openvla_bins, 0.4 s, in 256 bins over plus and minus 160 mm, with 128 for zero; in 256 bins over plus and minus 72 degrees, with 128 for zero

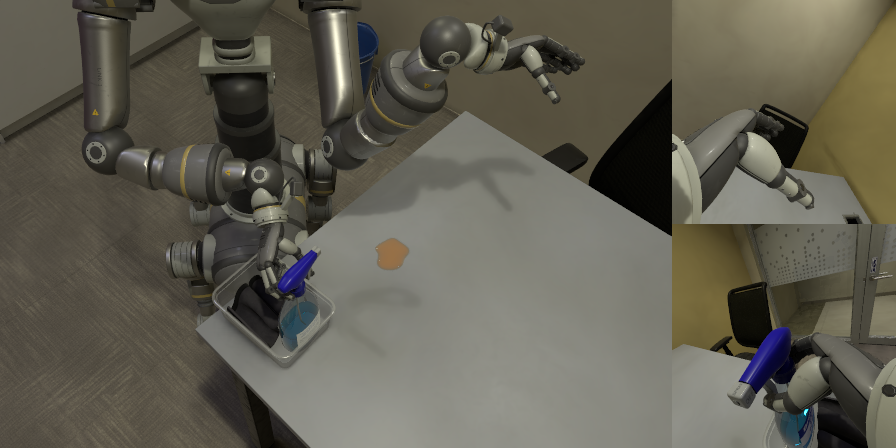R -66 105 1073, 66 73 19, -58 65 -50, 47, tips 13 12 104, 20 72 105, 4 70 105, -9 35 47, -18 35 42. L 350 -221 909, 77 64 3, -54 67 -51, 81, tips 13 10 103, 18 -89 104, 3 -89 105, -11 -90 102, -24 -88 86. Camera 1119, 2 -59 -80

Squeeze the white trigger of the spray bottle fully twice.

129 126 128 128 128 128 149 126 104 134 129 139 129 127 141 131 128 128 128 128 128 128 128 128 128 128 128 128 255 128 128 128 128 128 128 128 128 128 128 128 128 128 128 128
